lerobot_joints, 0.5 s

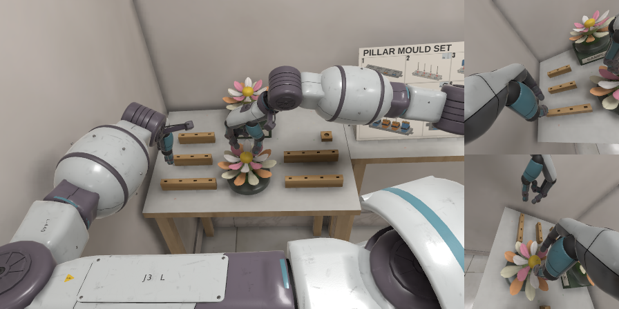R joints 78 9 -71 94 45 -71 28, 656 261 149, 1 1 -100, 66 76 1, 23, tips 22 27 153, 23 86 155, 9 55 80. L joints 108 78 -104 106 -115 47 -141, 683 480 170, 0 0 -100, -100 0 0, 5, tips 21 -40 153, 24 -76 155, 8 -55 93. Torso joints 526. Base. Camera -100 410 928, 68 -10 -72, -25 -96 -11
{"right_j1.pos": 78.1, "right_j2.pos": 9.2, "right_j3.pos": -70.8, "right_j4.pos": 94.2, "right_j5.pos": 45.3, "right_j6.pos": -71.4, "right_j7.pos": 28.3, "right_grip.pos": 19, "right_thumb_x.pos": 21.5, "right_thumb_y.pos": 26.9, "right_thumb_z.pos": 153.2, "right_index_x.pos": 22.8, "right_index_y.pos": 85.9, "right_index_z.pos": 154.9, "right_middle_x.pos": 8.9, "right_middle_y.pos": 55.1, "right_middle_z.pos": 80.4, "left_j1.pos": 108.3, "left_j2.pos": 78.3, "left_j3.pos": -104.3, "left_j4.pos": 106.0, "left_j5.pos": -115.3, "left_j6.pos": 46.8, "left_j7.pos": -141.3, "left_grip.pos": 5, "left_thumb_x.pos": 21.2, "left_thumb_y.pos": -39.5, "left_thumb_z.pos": 153.1, "left_index_x.pos": 23.6, "left_index_y.pos": -76.2, "left_index_z.pos": 154.8, "left_middle_x.pos": 8.3, "left_middle_y.pos": -54.6, "left_middle_z.pos": 93.1, "t1.pos": 526.0, "forward.pos": 0.0, "left.pos": 0.0, "turn_left.pos": 0.0}

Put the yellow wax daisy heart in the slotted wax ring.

{"right_j1.pos": 78.1, "right_j2.pos": 18.1, "right_j3.pos": -69.1, "right_j4.pos": 110.6, "right_j5.pos": 47.4, "right_j6.pos": -77.7, "right_j7.pos": 33.6, "right_grip.pos": 18, "right_thumb_x.pos": 21.5, "right_thumb_y.pos": 28.6, "right_thumb_z.pos": 153.2, "right_index_x.pos": 22.8, "right_index_y.pos": 86.7, "right_index_z.pos": 154.9, "right_middle_x.pos": 8.9, "right_middle_y.pos": 54.4, "right_middle_z.pos": 91.9, "left_j1.pos": 108.3, "left_j2.pos": 78.3, "left_j3.pos": -104.3, "left_j4.pos": 105.9, "left_j5.pos": -115.3, "left_j6.pos": 46.8, "left_j7.pos": -141.3, "left_grip.pos": 4, "left_thumb_x.pos": 21.1, "left_thumb_y.pos": -39.6, "left_thumb_z.pos": 153.1, "left_index_x.pos": 24.2, "left_index_y.pos": -75.4, "left_index_z.pos": 154.9, "left_middle_x.pos": 8.0, "left_middle_y.pos": -53.8, "left_middle_z.pos": 92.5, "t1.pos": 526.1, "forward.pos": 0.1, "left.pos": 0.0, "turn_left.pos": 0.0}
